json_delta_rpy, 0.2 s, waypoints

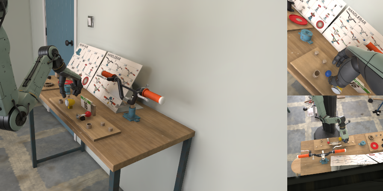R 255 421 76, 0 0 -100, 73 68 0, 46, tips 19 24 148, 31 89 150, 8 89 150, -13 48 79. Base. Camera 450 -727 498, 17 93 -33, 98 -15 11

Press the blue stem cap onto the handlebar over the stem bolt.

{"arm": {"position": {"x": 1.0, "y": 0.3, "z": -17.1}, "grip": 0.36, "thumb": {"thumb_x": 0.0, "thumb_y": 3.0, "thumb_z": 0.0}, "index": {"index_x": 0.0, "index_y": -2.0, "index_z": 0.0}, "middle": {"middle_x": 0.0, "middle_y": -1.0, "middle_z": 0.0}, "ring": {"ring_x": -0.1, "ring_y": 0.5, "ring_z": -0.5}}}
